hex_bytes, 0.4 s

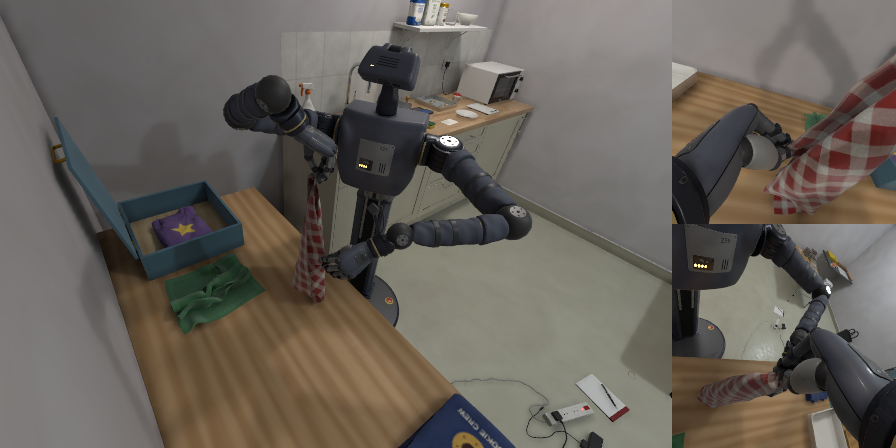R -10 402 707, 0 100 0, 99 0 16, 0, tips 13 45 123, 22 49 125, 3 48 125, -12 47 122, -28 49 109. L 25 645 645, -68 60 42, 52 0 85, 0, tips 15 -42 124, 22 -51 126, 5 -47 125, -13 -46 122, -28 -49 109. Base. Camera 1690, 5 62 78, 100 -9 0

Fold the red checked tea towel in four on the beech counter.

7FF8047FF7FF80089BFFF8008008008008008008008008008008008008008008007BB7E764782C76A7E1FE8800800800800800800800800800800800800800800800800800800
